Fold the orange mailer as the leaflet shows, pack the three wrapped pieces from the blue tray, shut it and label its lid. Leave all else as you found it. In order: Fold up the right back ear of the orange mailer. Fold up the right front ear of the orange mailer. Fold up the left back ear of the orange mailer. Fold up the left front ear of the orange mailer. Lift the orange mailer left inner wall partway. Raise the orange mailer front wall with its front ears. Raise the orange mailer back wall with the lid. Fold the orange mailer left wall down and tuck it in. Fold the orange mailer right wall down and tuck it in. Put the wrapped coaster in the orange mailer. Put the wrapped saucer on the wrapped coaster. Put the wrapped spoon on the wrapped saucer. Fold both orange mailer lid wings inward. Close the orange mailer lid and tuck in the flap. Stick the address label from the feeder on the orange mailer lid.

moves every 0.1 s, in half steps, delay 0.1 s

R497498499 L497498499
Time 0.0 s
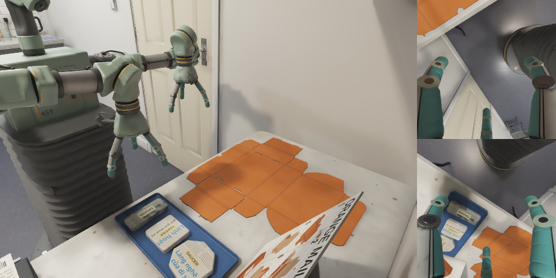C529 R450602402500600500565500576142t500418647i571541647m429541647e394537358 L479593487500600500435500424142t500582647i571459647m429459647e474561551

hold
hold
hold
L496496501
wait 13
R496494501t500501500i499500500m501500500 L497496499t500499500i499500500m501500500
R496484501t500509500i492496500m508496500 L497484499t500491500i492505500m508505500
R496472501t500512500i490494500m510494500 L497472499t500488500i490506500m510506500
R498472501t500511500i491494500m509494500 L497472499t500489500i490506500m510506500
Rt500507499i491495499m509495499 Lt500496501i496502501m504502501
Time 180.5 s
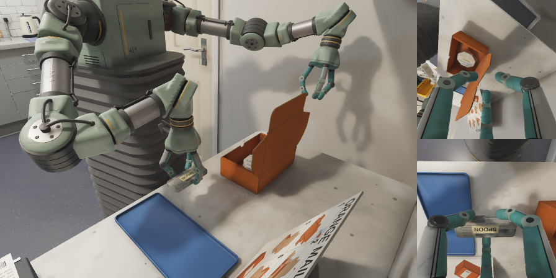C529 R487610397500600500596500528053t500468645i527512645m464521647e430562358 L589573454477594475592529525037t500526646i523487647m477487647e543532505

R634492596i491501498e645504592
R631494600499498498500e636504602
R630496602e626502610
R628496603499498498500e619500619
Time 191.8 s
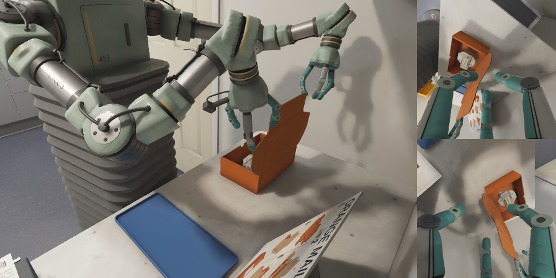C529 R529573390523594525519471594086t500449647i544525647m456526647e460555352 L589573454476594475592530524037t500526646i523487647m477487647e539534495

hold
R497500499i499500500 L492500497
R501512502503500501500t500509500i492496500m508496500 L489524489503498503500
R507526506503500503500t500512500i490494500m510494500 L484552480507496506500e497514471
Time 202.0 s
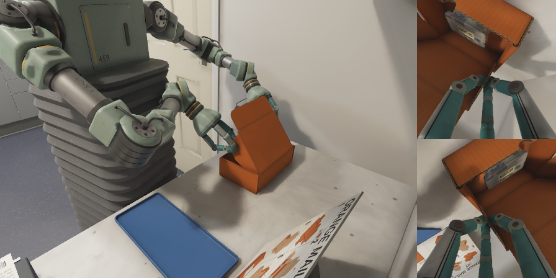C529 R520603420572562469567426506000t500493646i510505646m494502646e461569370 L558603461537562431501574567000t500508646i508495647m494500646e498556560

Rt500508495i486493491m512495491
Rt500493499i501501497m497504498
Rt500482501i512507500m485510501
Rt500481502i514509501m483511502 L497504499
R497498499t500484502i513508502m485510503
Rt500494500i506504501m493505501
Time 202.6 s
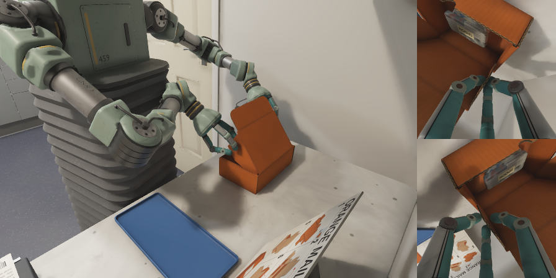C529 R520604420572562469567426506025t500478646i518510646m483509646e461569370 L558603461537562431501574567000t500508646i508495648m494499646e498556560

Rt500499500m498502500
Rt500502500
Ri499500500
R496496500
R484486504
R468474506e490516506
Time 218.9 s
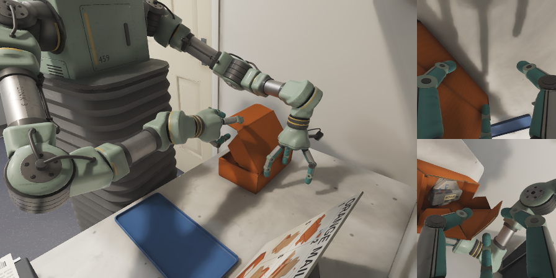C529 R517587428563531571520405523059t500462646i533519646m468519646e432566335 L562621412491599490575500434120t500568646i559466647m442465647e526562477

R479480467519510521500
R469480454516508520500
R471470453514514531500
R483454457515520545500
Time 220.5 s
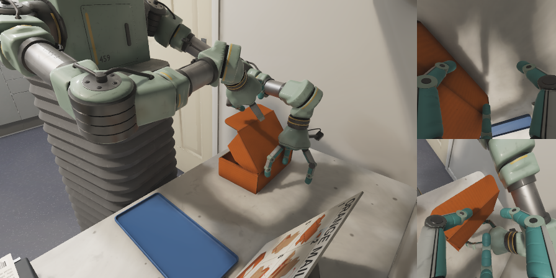C529 R535573429542569559591474466058t500463646i532518646m468519646e461538343 L562621413491599489575500434119t500568646i559466647m442466647e526562477

hold
hold
hold
R496518519 L493496503
R494538534 L491496505
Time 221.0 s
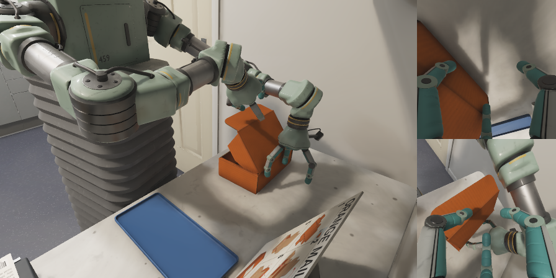C529 R535573429542569559590475466058t500463646i532518646m468519646e461537344 L562621412491599489575500434119t500568646i559466647m442466647e526562477

R486558548499498498500 L490496506
R481566550496498495500
R469566548489498487500 Li499500500
R460562546481500477500
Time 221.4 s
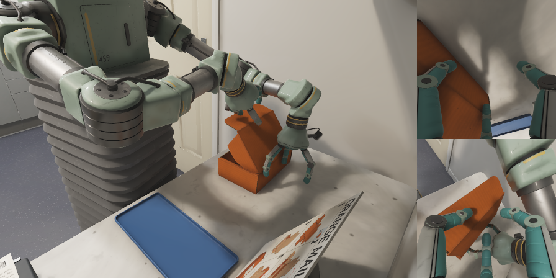C529 R534580434542569559591474466058t500463646i532518646m468519646e462543347 L561621413491599490575500434119t500568646i559467647m442466647e526562478

R456560541473500470500 Li499499500
R456556536469500465500
R465546531471500464500
R474536523471500464500t500499501
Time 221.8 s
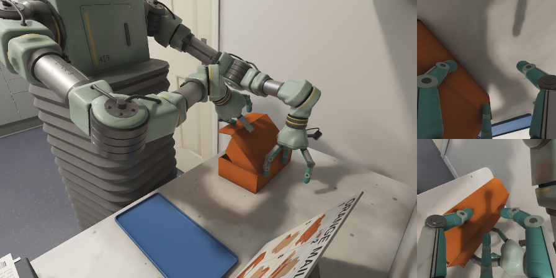C529 R529590440550570551586459471057t500464646i532518646m468519646e462551351 L561621413491599490575500433119t500568646i559467647m442466647e526562478

R487528511474502467500 Li499498499
R496524501475502469500t500498501
R508526493476500471500
R516530485478500476500 Li500497500
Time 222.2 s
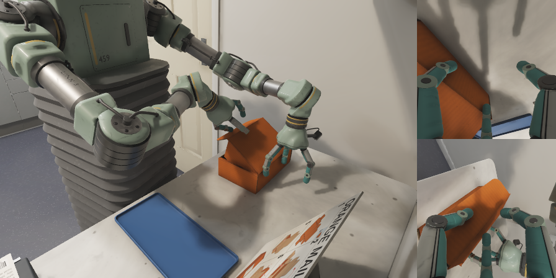C529 R526596443563566541577441478058t500464647i532518646m468519646e460560356 L561621413491599490575500433118t500568646i558468646m442467647e526562478

R523534476485500484500
R526540473 Li500496500
R518546480491500488500e485522501
R505546492488500485500e483532511 Li500496500
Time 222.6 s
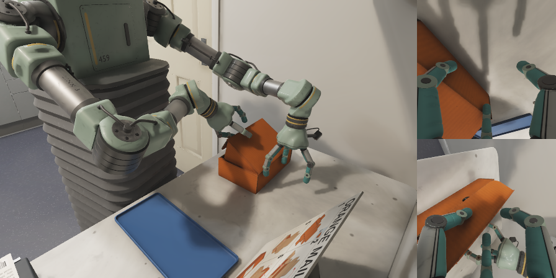C529 R529600441569563535571432484059t500462647i532518646m468519646e458564357 L561621413491599489575500433118t500568646i558467647m442467647e526562478

R496536501492500490500e487526511
R491522505501502502500t500501500e493512505
R491512504512502515500 Lm500499500
R491508504519500521500
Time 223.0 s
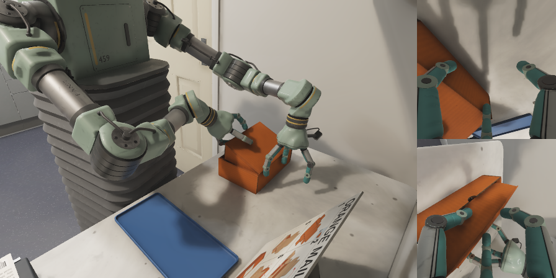C529 R529606441571562533568428486058t500462647i532518646m468519646e456568359 L561621413491599489574500433119t500568646i559467647m442467647e526562478

R493506503522500524500m501498500
R493506505523500527500
R495506504524500529500m500495500
R496506501524500529500m501494500
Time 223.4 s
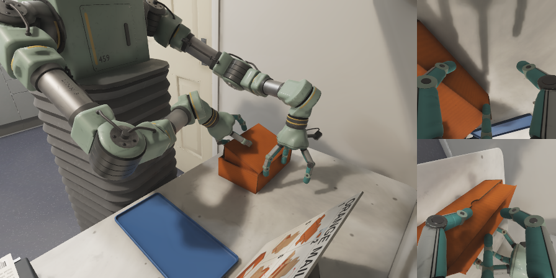C529 R528608441565565539575438479060t500463647i532518646m468523646e456566357 L561621413491599489575500433119t500568646i559465647m442466647e526562478

R496508501526500529500m501493500
R497508499526500529500m500492500
R499508498526500529500m500492500 Li500501500
R500508496524500529500m499492500 Li500502500
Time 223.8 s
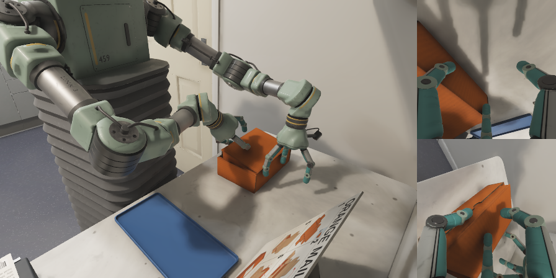C529 R528609442555569547583452472058t500463647i532518646m469521646e457563355 L561621413491599489575500434120t500568646i558464647m442466647e526562478

R501510497522500524500m498493500
R501510497517500517500
Re507486497 Li500501500
R499504498m497497501
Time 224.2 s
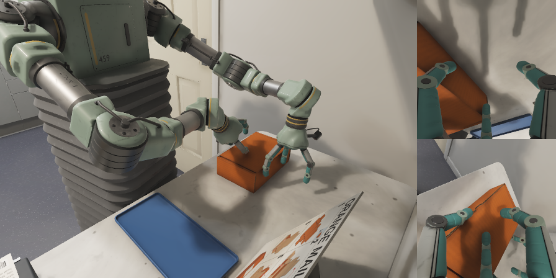C529 R528611442546569555589467468056t500463647i532518646m470516646e458560354 L561621413491599489575500434119t500568646i558465647m442466647e526562478

Rm496498501
hold
R498500501501500502500m495499501
Rm494499501
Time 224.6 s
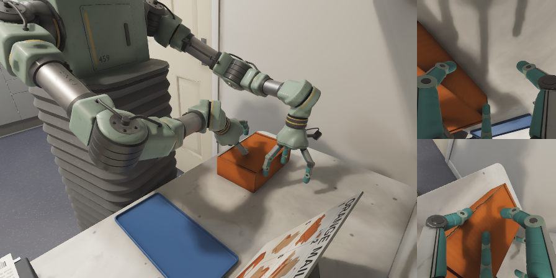C529 R528612441545569557589469467056t500463647i532518646m471516646e459559354 L561621413491599489575500434119t500568646i558466647m442466647e526562478

Rm494500501
Rm493500501
R497496499t500505500i497498500m501498501 L499494498t500496500i497502500m503502500
R497478499t500506499i491495500m504499500 L504482494t500488500i490506500m510506500
R492454497t500506500i496498500 L511464489i490506500m510506500
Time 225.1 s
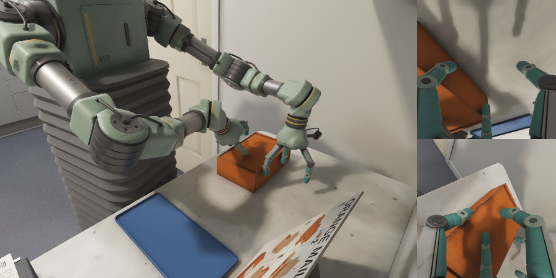C529 R528612442545569557589469467055t500464647i531518646m470516646e459558354 L561621413491599489575500434118t500567646i558466647m442466647e526562478

R477430485t500505500i496498500m505498500 L513438491t500492500i490506500m510506500
R455418468t500505500i497498500m504498500 L509416495t500496500i490506500m510506500
R434414452t500510497i487492496m513493496 L504400499t500496500i490506500m510506500
R422418442t500502500i498499500m502499500 L503394501t500494500i490506500m510506500
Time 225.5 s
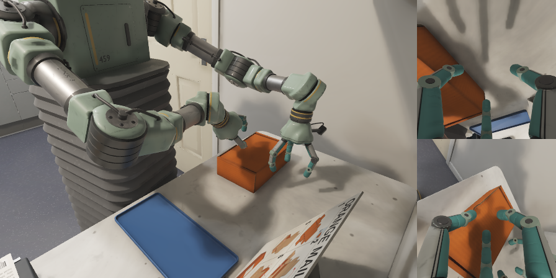C529 R526604440545569557589469467041t500472647i525515647m475514647e459554350 L563614412491599489575500434090t500555646i545474647m455474647e528558476

R426430447 L501402504t500492500i490506500m510506500
R440444457 L501418502t500491500i490506500m510506500
R461464472 L499446503t500488500i490506500m511506500
Rt500499500m499501500 Lt500488500i489506500m511506500
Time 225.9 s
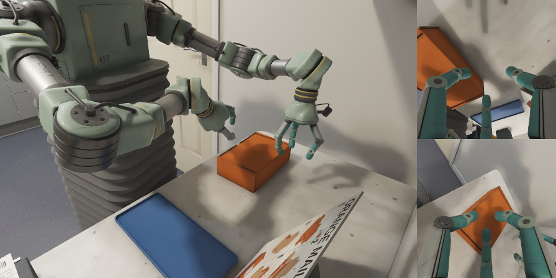C529 R515593432545569557589469467035t500474647i522513646m478513646e452548339 L564599412491599489575500434066t500546646i533481647m467481647e532551478

R490490495 Lt500488500i489506500m511506500
Lt500488500i490506500m510506500
Lt500488500i495503500m505503500
Lt500489500i496502500m503502500
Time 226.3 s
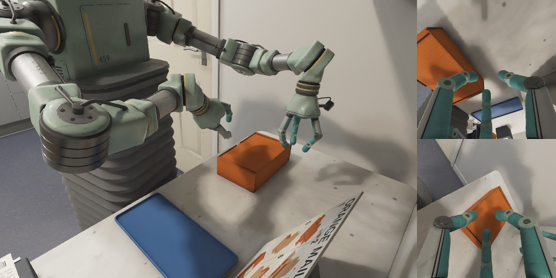C529 R513591430545569557589469467037t500473647i523513646m477513646e451547336 L564596412491599490575500434036t500531647i521488647m480488647e533549478

Lt500491497i486508494m514508494
L498496501t500498500i499501500m501501500
Lt500492497i491506495m510506495 B499503498
Lt500500501i506497502m494497502 B494511491
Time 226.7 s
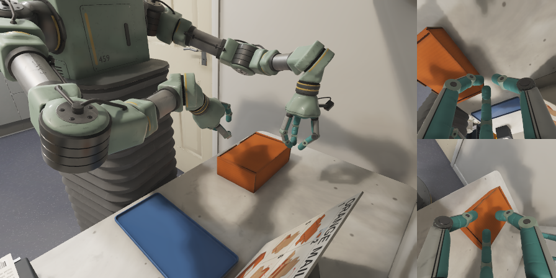C529 R513591430545569557589469467037t500473647i523513646m477513646e451546336 L564596412491599490575500434014t500519645i511493644m489493645e533549478

Lt500501501i505497502 B488522481
B482534472
B478545464
B474553458
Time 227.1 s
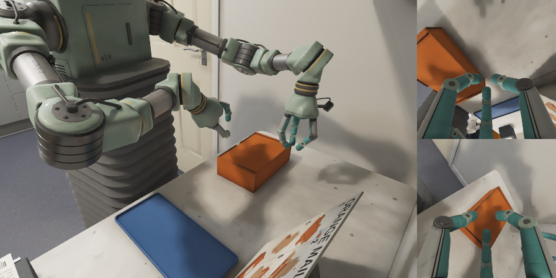C529 R512591433547569555588470463037t500473647i523513646m477513646e446547344 L562596413490599491572500430021t500519646i516491646m484491646e535549482

B472557453
B471559452
B471558452
B473554456
